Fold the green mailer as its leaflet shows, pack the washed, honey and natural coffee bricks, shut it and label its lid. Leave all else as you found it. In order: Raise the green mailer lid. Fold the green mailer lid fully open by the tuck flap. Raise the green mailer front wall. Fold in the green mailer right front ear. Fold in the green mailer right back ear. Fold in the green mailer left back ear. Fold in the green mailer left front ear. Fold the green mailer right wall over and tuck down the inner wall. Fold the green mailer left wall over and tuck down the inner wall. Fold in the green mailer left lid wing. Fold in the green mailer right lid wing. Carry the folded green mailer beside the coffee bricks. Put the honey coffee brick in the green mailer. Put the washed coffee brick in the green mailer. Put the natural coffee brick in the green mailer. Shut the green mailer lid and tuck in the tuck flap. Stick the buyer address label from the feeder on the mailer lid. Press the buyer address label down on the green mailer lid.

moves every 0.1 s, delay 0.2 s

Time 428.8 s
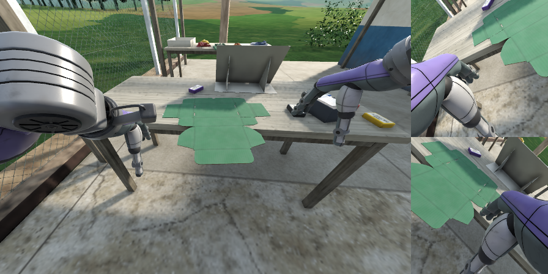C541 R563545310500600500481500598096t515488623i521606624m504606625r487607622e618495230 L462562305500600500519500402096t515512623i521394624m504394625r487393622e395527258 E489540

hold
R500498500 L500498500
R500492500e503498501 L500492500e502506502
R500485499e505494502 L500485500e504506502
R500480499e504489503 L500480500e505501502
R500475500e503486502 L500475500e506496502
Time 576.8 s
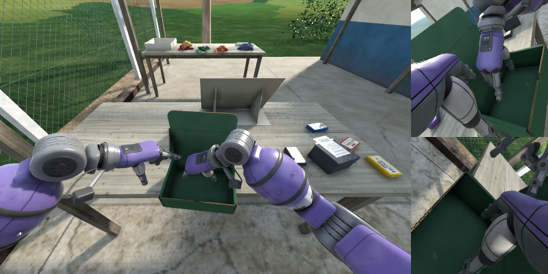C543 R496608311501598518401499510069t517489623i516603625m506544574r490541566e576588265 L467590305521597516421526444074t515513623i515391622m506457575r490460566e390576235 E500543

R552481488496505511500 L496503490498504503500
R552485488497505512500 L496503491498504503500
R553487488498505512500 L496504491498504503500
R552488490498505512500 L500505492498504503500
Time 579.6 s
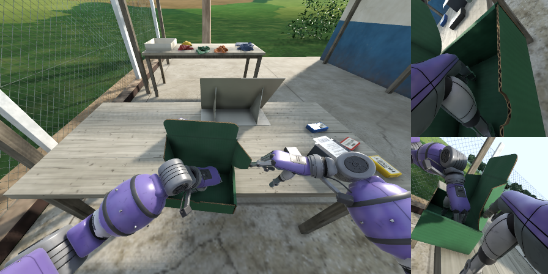C543 R545601307449585514422447533071t515488623i513604624m506544574r490541566e603588225 L502625311491596525407501463073t514514622i514395624m506457575r490460566e422594255 E500543

R478485497499509493500i503503499 Lt504495502i503499500
R477488500499512495500
R477490504498514496500i502504499 Li502498500
R477490507498515497500i501507498
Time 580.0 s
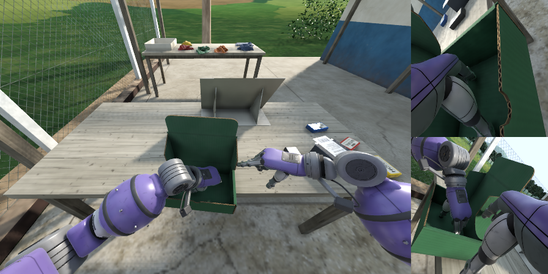C543 R537594304463591519419458542070t515488623i516603625m506544574r490541566e607583225 L502625311491596525407501463073t514514622i515396624m506457575r490460566e422594255 E500543

R479491511498515497500i500508497 Lt504495502
R480493513497515497500
R482494515497515497500i499506498
R485495517498514498500i499505498 Lt504495502
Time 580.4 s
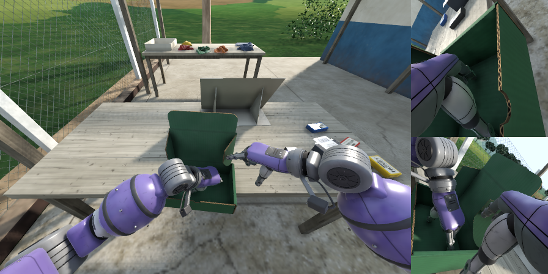C543 R529590307473593523428464559071t515488623i517604624m506544574r490541566e603586232 L502625311490596525407500462073t514513623i515393623m506457575r490460566e422594255 E500543

R490498521499509499500 Li502501501
R493502523499504499500i499502499 Lt504494502
R497503516
Ri498503499
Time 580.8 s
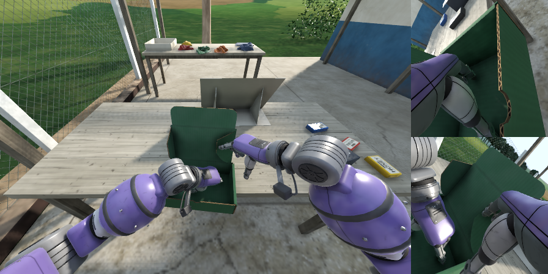C543 R522588314480595524439468573072t515488623i516607623m506544574r490541566e593591243 L502625311490596525407500462073t515513623i515393623m506457575r490460566e422594255 E500543

hold
Ri499502499 Lt504494502i502501501
hold
hold
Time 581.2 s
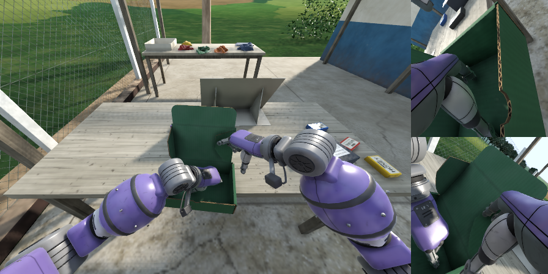C543 R522589317481595524440469574072t515488623i515607623m506544574r490541566e591591246 L502625311490596525407500463073t515513623i515394624m506457575r490460566e422594255 E500543

Ri499500500 Lt505493502
hold
Li502502501
Ri499500500
Ri499499500
hold
Li501503501
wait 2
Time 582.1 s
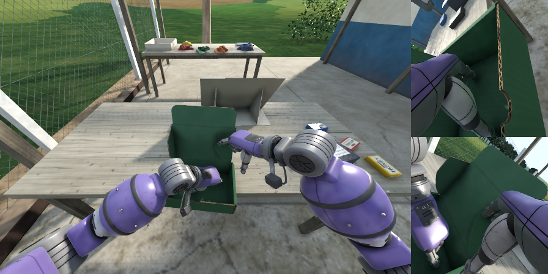C543 R522589317481595524440469573071t515488623i515606623m506544574r490541566e592591246 L502625311490596525407500463073t515513623i516394623m506457575r490460566e422594256 E500543

Lt504492502
R501500499500499500500
R505501491500494500500i500499500 Lt505492503
R508501481500489500500i500498500 Li502504502
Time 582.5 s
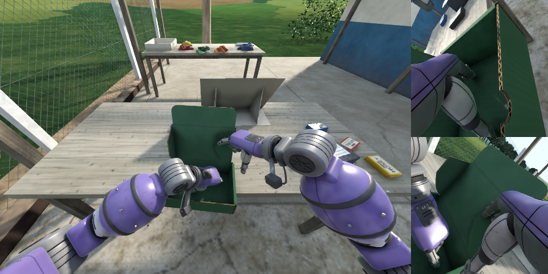C543 R522589317481595524439469573071t515488623i515606623m506544574r490541566e592591246 L502625311490596525407500463073t515513622i515394623m506457575r490460566e422594255 E500543

R510500476500486500500i500497501 Lt505491503
R510500475499485500500i500497501
R510501475499485500500i500496501
R509501477500486500500i500496501 Li501504501
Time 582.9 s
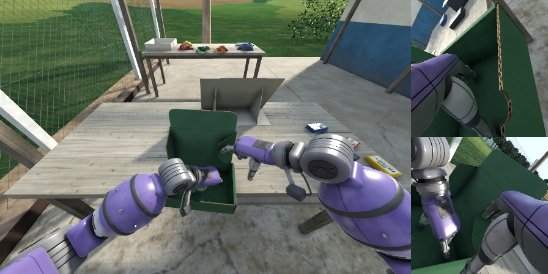C543 R525589309477595521428469562070t515488623i515603624m506544574r490541566e599588241 L502625311490596525407500463073t515513623i515394624m506457575r490460566e422594255 E500543

R505500485500491501500i500501500
R502500495i500505499
Ri500506499
Li501505502
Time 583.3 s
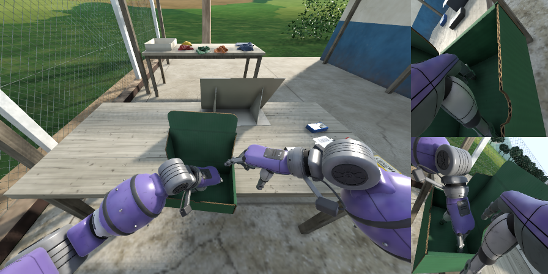C543 R527589301473595517419468550069t515488623i515601625m506544574r490541566e606582234 L502625311490596525407500463073t515513623i515394623m506457575r490460566e422594255 E500543

hold
Li501506502
Li501507502
Li501508502
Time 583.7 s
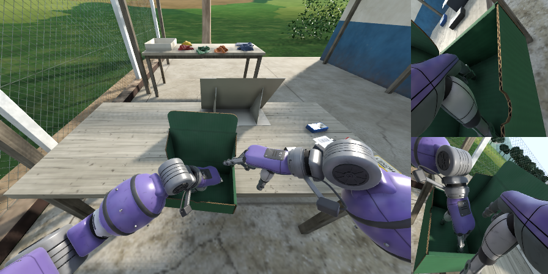C543 R528589301473595517419468550071t515488623i515606624m506544574r490541566e607582234 L502625311490596525407500463072t515513623i515394623m506457575r490460566e422594255 E500543

Lt504491503i501509503
Li502510503
Li502511503
Li502512503
Li502512503
Li502513503
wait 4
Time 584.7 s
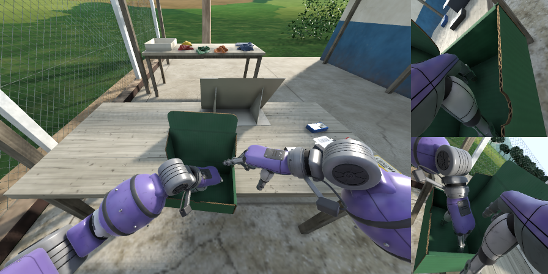C543 R528589301473595517419469550071t515488623i515606624m506544574r490541566e606582234 L502625311491596525407501463070t515512623i515398624m506457575r490460566e422594255 E500543

Li502511503
hold
hold
hold
hold
Lt504493502
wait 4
Lt504493502
hold
hold
hold
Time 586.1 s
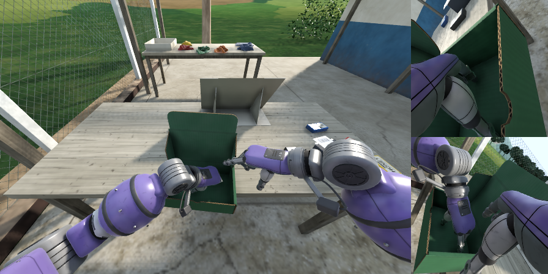C543 R528589301473595517419469550071t515488623i515606624m506544574r490541566e606582234 L503625311491596525407501463069t515512623i515399625m506457575r490460566e422594255 E500543

Lt504494502
Li503510502
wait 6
Lt503494502
hold
hold
hold
Lt503495502i502510503
hold
Li502510502
hold
Li502509502
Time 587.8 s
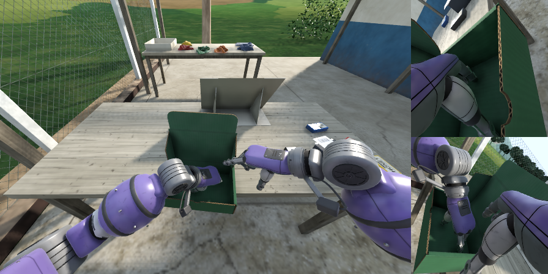C543 R528589301473595517419469550071t515488623i515606624m506544574r490541566e606582234 L503625311492596525407502463069t515512623i516399625m506457575r490460566e422594255 E500543

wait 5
Lt503496501
hold
hold
hold
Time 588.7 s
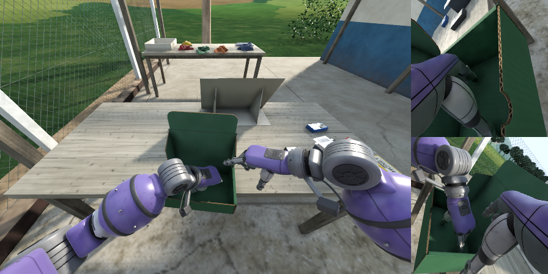C543 R528589301473595517419469550071t515488623i515606624m506544574r490541566e606582234 L503625311491596525407502463069t515512623i515399625m506457575r490460566e422594255 E500543

hold
R505503497500496497500 L496495497
R510506492500492494500 L494482495i501509502
R512506490500490493500 L492470494499500500500t500499501i500504501
R511506490500490493500 L489464492498501500500t498503500i499491498
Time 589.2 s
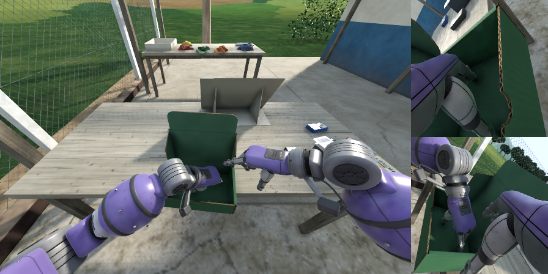C543 R528589300474595516418470548071t515488623i515606624m506544574r490541566e607581233 L502624310491597525407501463065t517510624i516403626m506457575r490460566e421594255 E500543

R508507491501491493500 L483461489496502499500i499488497
R505508492501491493500 L477460487496504499500t498503499i499489497
R500508494501492493500 L469466487498508499500
R496507496502492493500 L464475488501512500500
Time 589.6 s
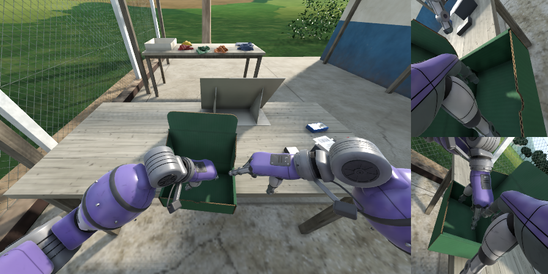C543 R533592296482597514409479536071t515488623i515606624m506544574r490541566e611576232 L497610307492597522407500464068t516511624i516400626m506457575r490460566e417590258 E500543

R491507498503493493500 L465487491505514500500
R488507499504493492500 L467495494507516501500
R485507499504493493500 L469501495508516501500
R485507500504493493500 L470503496508516501500
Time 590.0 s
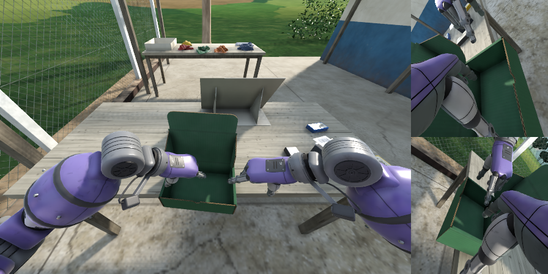C543 R532595294491598515404487525071t515488623i515606624m506544574r490541566e610576236 L484599302496597525402501479072t515512623i516394624m506457575r490460566e402581255 E500543

R484508500504493493500 L470503496508516501500
R485507500503494494500 L472502496508515501500
R491504500502496496500 L482502498505509501500
R497501500
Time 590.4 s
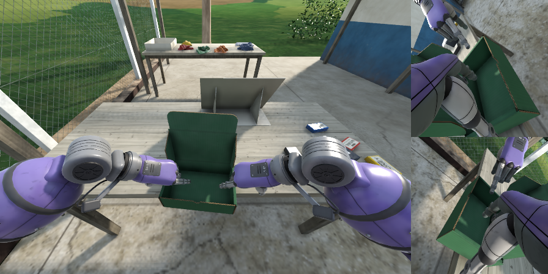C543 R526598294500598521401497514071t515488623i515606624m506544574r490541566e605580243 L471599301502593537400501502072t515512623i515394624m506457575r490460566e389571244 E500543

hold
hold
hold
Lt500503499i500496498m500499504r500500501
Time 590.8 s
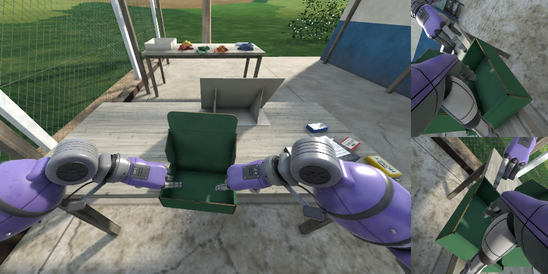C543 R524599294502597522401500510071t515488623i515606624m506544574r490541566e603581246 L467599300504591541401500510072t515512623i515394624m506457575r490460566e385567240 E500543

Lt499511495i502487494m499488524r499499515
Lt499518490i504482490m498454540r497475542
Lt503520486i505478484m498423530r497439547
Lt503514488m499424510r498412522
Lt502508492i502494493m500452493
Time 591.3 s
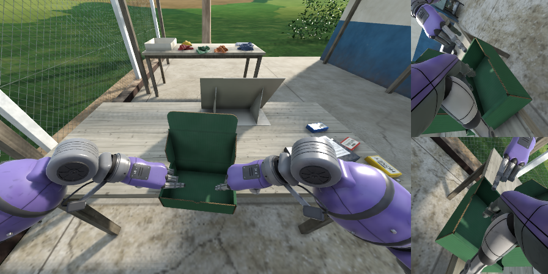C543 R524599294502597522401500510071t515488623i515606624m506544574r490541566e603581246 L467599300504591541401500510096t514526617i518383619m505433609r489452595e385567240 E500543

Lt497503496i501496495
Lt498501498r501489494
Li500498498
Rt500497499i501504498m500501505r500499501 Lr500499499
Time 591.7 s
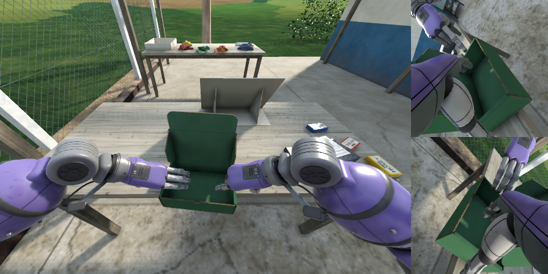C543 R524599294502597522401500510071t515488623i515606624m506544574r490541566e603581246 L467599300504591541401500510096t516536607i521372608m504370608r487371606e385567240 E500543

Rt499489495i503513494m499510522r499501516
Rt498482489i504517490m497545540r497525542
Rt503479486i505520486m498577531r496562547
Rt502485488i504514488m499577511r497588522
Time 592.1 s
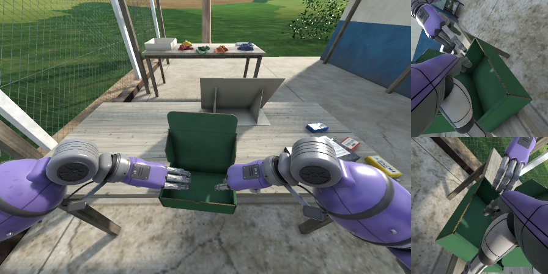C543 R524599294502597522401500510083t515482621i517613620m505547588r490540574e603581246 L467599300504591541401500510096t515536606i521370607m504370608r487369604e385567240 E500543

Rr500569498
Rt501497497
Rt497499498r501510494
Rt498500499 E498500
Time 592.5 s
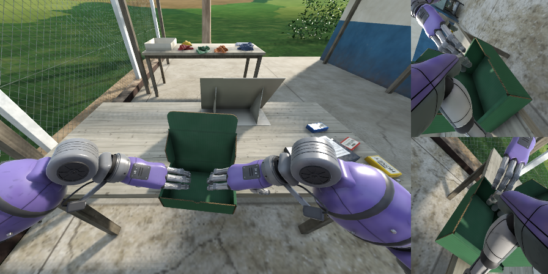C543 R524599294502597522401500510096t516464607i521630607m504628610r487625608e603581246 L467599300504591541401500510096t515536606i521370607m504370608r487370604e385567240 E500543

Rt499500499 E483499
E455499
E420498
E388497
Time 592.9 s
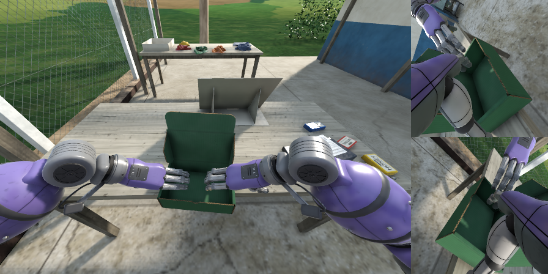C543 R522599295501597522400500507096t515464606i521630607m504630608r487630605e602581249 L464599299503591541400500507096t515536606i521370607m504370608r487370604e385567236 E498543

E368496
E361495
E371496
E395496
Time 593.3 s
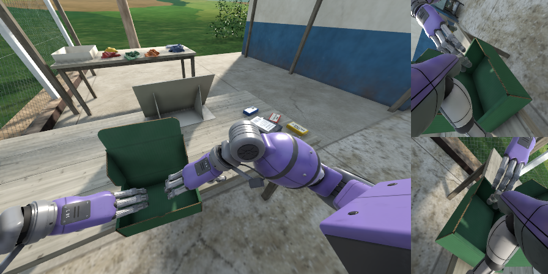C543 R489600297491597521407500463096t515464606i521630607m504630608r487630605e581582291 L436600276485591538407500462096t515536606i521370607m504370608r487370604e392567184 E472542

E431498
hold
hold
hold
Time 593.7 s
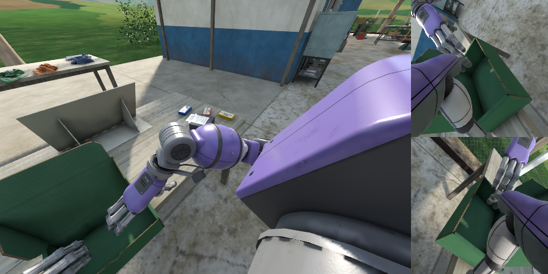C542 R460600286484597515431500427096t515464606i521630607m504630608r487630605e546582319 L420600244470591528431500427096t515536606i521370607m504370608r487370604e419567143 E447541

hold
hold
hold
R497509502504500504500t500501501i500499501m500498501r500499501 L496508503499501499500t500499501i500501501m500501501r500501501
R493517505507501508500t500505505i500495505m500495505r500495504 L491516506498501498500t500496505i500505505m500505505r500505504
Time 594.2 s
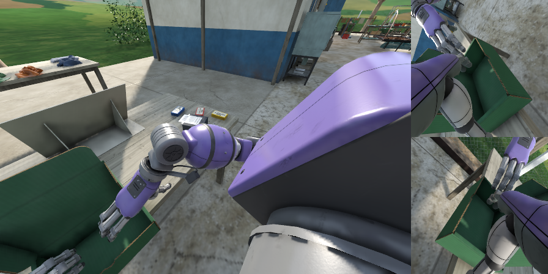C542 R458600284483597515434500425096t515464606i521630607m504630608r487630605e543582320 L420600241469591527434500425096t515536606i521370607m504370608r487370604e422567140 E446541

R492520505508501509500 L490519507
R494519504508500509500i500494505m500495504r500495504 L492518506501500501500i500505505m500505505r500504504
R496518503506500507500t500503502i500493505m500494504r500496504 L494517504502500503500t500497503i500506505m500506505r500504504
R496517504504500505500t500502502i500493505m500494504r500496504 L496517503503500504500t500497502i500507505m500506504r500504504
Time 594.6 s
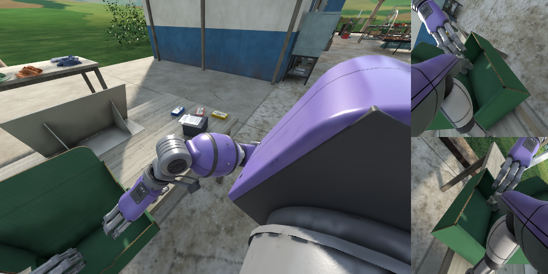C542 R455606286474593524433500426096t515468610i521626611m504626613r487626608e547584318 L417606243471592526433500426096t515533610i521374611m504374612r487374608e422571143 E446541

R496516504504500504500t500503502i500494504m500495504r500495504 L497517503504500504500t500497502i500507505m500506504r500505504
R497515503504500504500t500503502i500495504m500495504r500494504 L497515503504500504500t500497502i500507505m500506504r500505504
R498509501t500503502i500495504m500495504r500494504 L498509502t500497502i500506504m500505504r500505504
Ri500495504m500495504r500495504 Lt500497502i500507504m500505503r500505504
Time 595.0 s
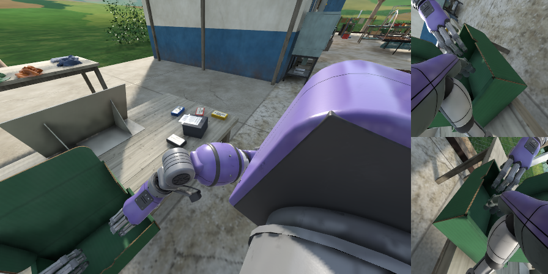C542 R453613288467589530433500426096t516471613i521618616m504620617r488621613e552586315 L415613245467589530433500426096t515529613i521382617m504381617r487379613e424573142 E446541

R500500500t499502501i500493504m500494503r500495503 Lt500496502i500507504m500506503r500506504
Rt499503501i500492504m500494503r500494503 Lt500496502i500506503m500506503r500506504
Rt500504503i500492504m500494503r500494503 L500500500t500495503i500506503m500505503r500507503
Rt500504503i500494503m500495503r500495503 Lt500495503i500506503m500504503r500507503
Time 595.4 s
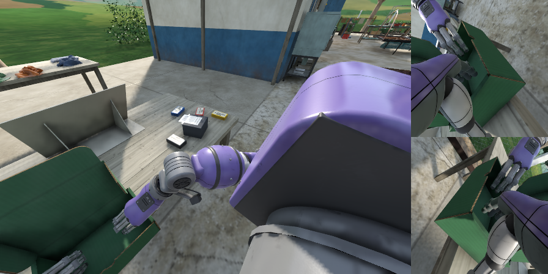C542 R453615288466588531433500426096t515474615i521612621m504613622r488614618e553587314 L414615246465588531433500426096t515525616i521390622m504387622r488385618e425574142 E446541

Rt500504503i500495502m500495502r500496502 Lm500505502r500506502
Rt500504502i500496501m500495501r500496502 Lt500496502i500504501m500505501
Rt500504502i500495500m500495500r500495501 Lt500495503i500505501m500506501r500503501
Rt500506503i500497500m500494500 Li501502500m500505500r500506501
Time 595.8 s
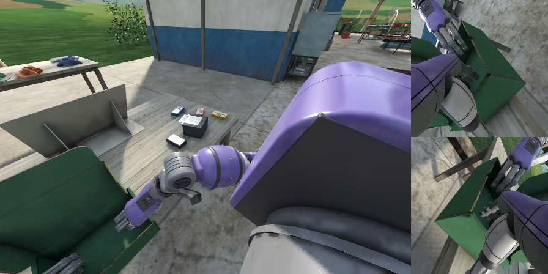C542 R453615288465589531433500426096t515479618i521604625m504607625r488608621e553586314 L414615246465588531433500426096t515519619i521397625m504393625r488393621e425574142 E446541

Rt500505503i500500499m500494500r500495500 Lt500495503m500505500
Rt500505503m500494501r500495500 Lt500495502m500505500r500505500
Rt500504502i500504498m500494500r500495500 Lt500495502i500496498m500505500r500504500
Rt500505502i500504498m500495500r500495500 Lt500495501i500496498m500505500r500504500
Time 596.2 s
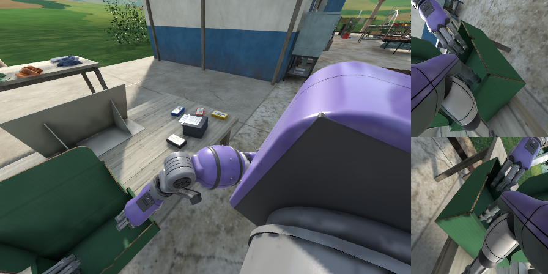C542 R453615288465589531433500426096t515485622i521595627m504599625r488602622e553586314 L414615246465588531433500426096t515514622i521405627m504400625r488399622e425574142 E446541

Rt500505502i500509498m500495500r500495500 Lt500496501i500491498m500505500r500504500
Rt500504501m500495500r500495500 Lt500493501m500505500r500504500
Rt500504501m500495500r500495500 Lt500493501m500505500r500504500
Rt500506500m500495500r500495500 Lt500494500m500505500r500504500
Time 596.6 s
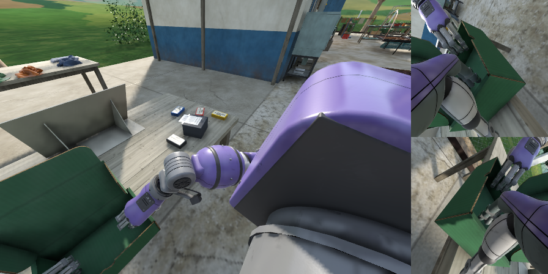C542 R453615288465589531433500426090t515491624i521598627m504593625r488596622e553586314 L414615246465588531433500426089t515508624i521402627m504406625r488404622e425574142 E446541

Rm500495500r500495500 Lt500496500m500505500r500504500
Rt500505500m500495500r500495500 Lt500496499m500505500r500504500
Rt500505500m500495500r500495500 Lt500495500m500505500r500504500
Rt500506500m500495500r500495500 Lt500495500m500505500r500504500
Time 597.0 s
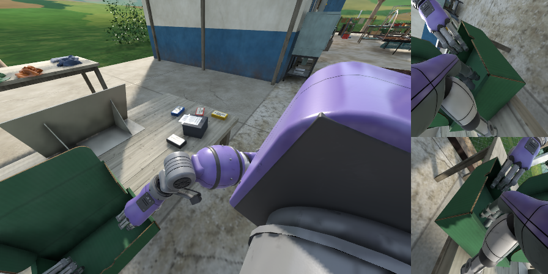C542 R453615288465589531433500426082t515497624i521602625m504587625r488590622e553586314 L414615246465588531433500426081t515501624i521398625m504412625r488409622e425574142 E446541

Rm500495500r500495500 Lt500494500m500505500r500505500
Rt500505500m500495500r500495500 Lt500495500m500505500r500505500
Rt500505500m500495500r500495500 Lt500495500m500505500r500505500
Rt500505500m500495500r500495500 Lt500495500m500505500r500505500
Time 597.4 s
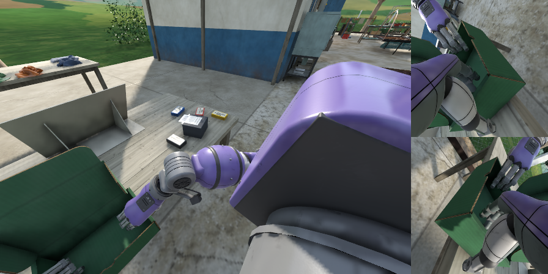C542 R453615288465589531433500426073t515503624i521602625m504581625r488584622e553586314 L414615246465588531433500426072t515495624i521398625m504418625r488414622e425574142 E446541

Rt500505500m500495500r500495500 Lt500495500m500505500r500505500
Rt500505500m500495500r500495500 Lt500496500m500505500r500505500
Rt500505500m500495500r500495500 Lt500496500m500505500r500505500
Rt500505500m500495500r500495500 Lt500496500m500505500r500505500
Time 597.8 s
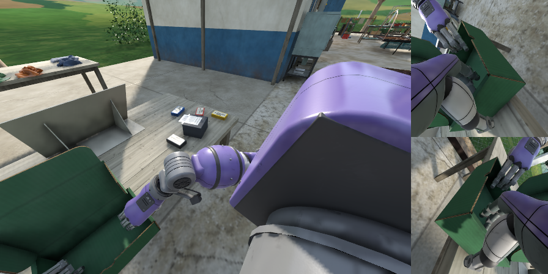C542 R453615288465589531433500426064t515509624i521602625m504575625r488578622e553586314 L414615246465588531433500426063t515489624i521398625m504424625r488420622e425574142 E446541

Rt500504500m499495500r500495500 Lt500496500m499505500r500505500
Rt500504500m499495500r500495500 Lt500497500m499505500r500505500
Rt500504500m500495500r500495500 Lt500497500m500505500r500505500
Rt500504500m500495500r500495500 Lt500497500m500505500r500505500
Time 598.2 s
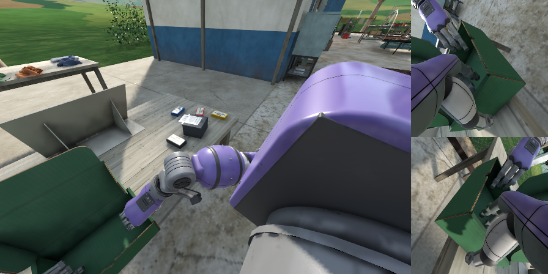C542 R453615288465589531433500426056t515514624i521602625m504569625r488572622e553586314 L414615246465588531433500426056t515485624i521398625m504430625r488426622e425574142 E446541

Rt500504500m500495500r500495500 Lt500497500m500505500r500505500
Rt500504500m500495500r500495500 Lt500497500m500505500r500505500
Rt500504500m500495500r500495500 Lt500497500m500505500r500505500
Rt500504500m500495500r500495500 Lt500497500m500505500r500505500
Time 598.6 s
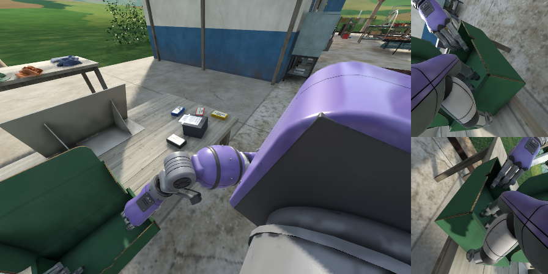C542 R453615288465589531433500426049t515519624i521602625m504563625r488565622e553586314 L414615246465588531433500426049t515481624i521398625m504436625r488432622e425574142 E446541

Rt500504500m500495500r500495500 Lt500497500m500505500r500505500
Rt500504500m500495500r500495500 Lt500497500m500505500r500505500
Rt500504500m500494500r500495500 Lt500497500m500505500r500506500
Rt500504500m500497500r500495500 Lt500496500m500505500r500506500
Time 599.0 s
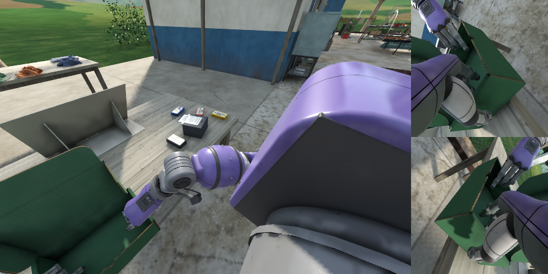C542 R453615288465589531433500426041t515523624i521602625m504557626r488559622e553586314 L414615246465588531433500426043t515478624i521398625m504442625r488438622e425574142 E446541

Rt500504500m500500499r500495500 Lm500500499r500506500
Rt500504500r500495500 Lt500496500r500506500
Rt500504500r500500499 Lt499496500r500501499
Rt500504500r500500499 Lt499496500
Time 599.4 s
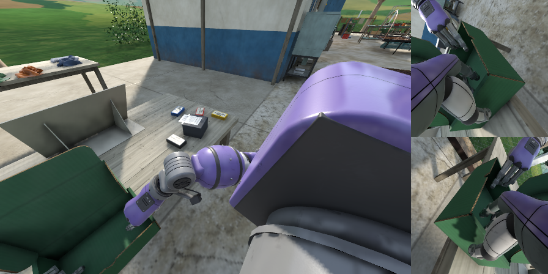C542 R453615288465588531433500426036t515528624i521602625m504555626r488554622e553587314 L414615246465588531433500426039t516474624i521398625m504444626r488445622e425575142 E446541

Rt500504500 Lt500496500r500500499
Rt499504500 Lt500496500
Rt499504500
Rt500502499i501500500r500513500 Lt500496500
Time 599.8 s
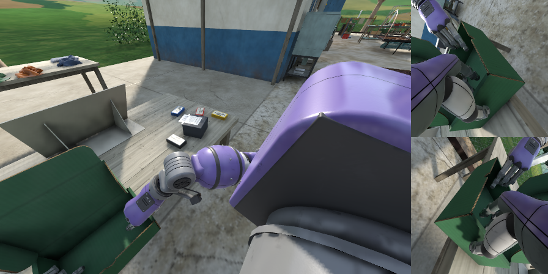C542 R453615288465589531433500426032t516532625i521602625m504556625r488555622e553587314 L414615246465588531433500426034t515470624i521398625m504443625r488444622e425575142 E446541

Rt501513495i500493502m501495498r500519500
Rt503523490i500486503m501492496 Lt500496500
Rt503527488i499484503m501490495 Lt501493497i500503501m500502499r500481500
Rm500489495 Lt502481493i500510503m501505498
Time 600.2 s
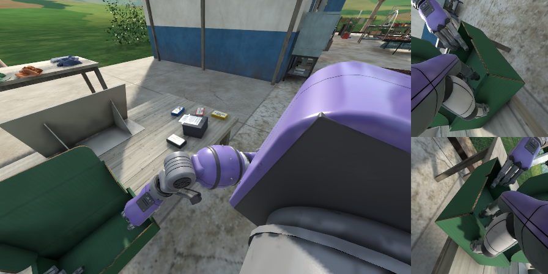C542 R453615288466589531433500426027t515535624i521598627m504556625r488569622e553586314 L414615246465588531433500426032t515467625i521398625m504443625r488444622e425574142 E446541

Rt502522490m500487494r500498499 Lt504471487i499517503m501508496
Ri500497500r500497499 Li499515502
Li499510501m500509496
Rr500499500 Lt503476489m500511495r500503499
